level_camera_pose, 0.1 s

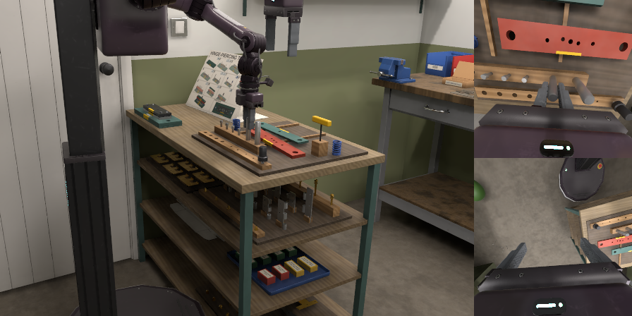R 104 125 1155, 0 100 0, -34 0 94, 110. L 47 446 1649, 0 100 1, 51 1 -86, 20. Base. Camera 1361, 0 33 95, 100 -1 0
R526531539500600500466500594110 L512611662500600501551501414020 B500500500

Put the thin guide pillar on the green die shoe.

L512611662500600501551501414000
